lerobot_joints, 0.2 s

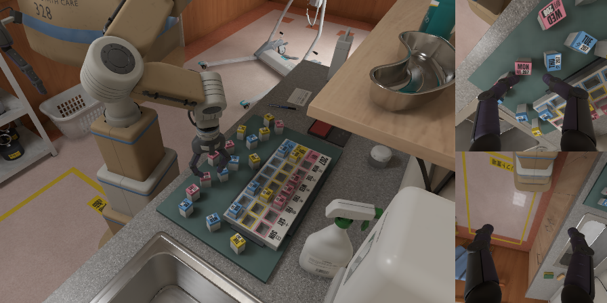R joints 116 -6 -89 100 -84 25 108, 284 -13 1274, 0 0 -100, 0 100 0, 126, tips 0 -74 146, 0 74 147. L joints 79 0 131 129 63 -33 94, 152 414 995, 0 0 -100, -62 78 1, 39, tips 0 28 146, 0 -28 147. Torso joints 742. Base. Camera 671 660 1640, -67 -25 -70, -35 94 1
{"right_j1.pos": 116.3, "right_j2.pos": -6.1, "right_j3.pos": -88.7, "right_j4.pos": 99.9, "right_j5.pos": -83.7, "right_j6.pos": 25.4, "right_j7.pos": 107.7, "right_grip.pos": 100, "right_thumb_x.pos": 0.0, "right_thumb_y.pos": -74.4, "right_thumb_z.pos": 146.1, "right_index_x.pos": 0.0, "right_index_y.pos": 73.6, "right_index_z.pos": 146.7, "left_j1.pos": 79.0, "left_j2.pos": 0.4, "left_j3.pos": 130.7, "left_j4.pos": 128.5, "left_j5.pos": 62.6, "left_j6.pos": -33.4, "left_j7.pos": 93.8, "left_grip.pos": 31, "left_thumb_x.pos": 0.0, "left_thumb_y.pos": 28.0, "left_thumb_z.pos": 145.8, "left_index_x.pos": 0.0, "left_index_y.pos": -27.8, "left_index_z.pos": 146.6, "t1.pos": 741.7, "forward.pos": 0.0, "left.pos": 0.0, "turn_left.pos": 0.0}

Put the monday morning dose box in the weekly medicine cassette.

{"right_j1.pos": 116.2, "right_j2.pos": -6.3, "right_j3.pos": -88.7, "right_j4.pos": 99.7, "right_j5.pos": -83.6, "right_j6.pos": 25.3, "right_j7.pos": 107.7, "right_grip.pos": 100, "right_thumb_x.pos": 0.0, "right_thumb_y.pos": -74.4, "right_thumb_z.pos": 146.1, "right_index_x.pos": 0.0, "right_index_y.pos": 73.6, "right_index_z.pos": 146.7, "left_j1.pos": 76.1, "left_j2.pos": -5.3, "left_j3.pos": 129.6, "left_j4.pos": 129.6, "left_j5.pos": 65.5, "left_j6.pos": -36.2, "left_j7.pos": 92.7, "left_grip.pos": 31, "left_thumb_x.pos": 0.0, "left_thumb_y.pos": 27.9, "left_thumb_z.pos": 145.8, "left_index_x.pos": 0.0, "left_index_y.pos": -27.5, "left_index_z.pos": 146.5, "t1.pos": 741.9, "forward.pos": -0.1, "left.pos": 0.0, "turn_left.pos": 0.0}
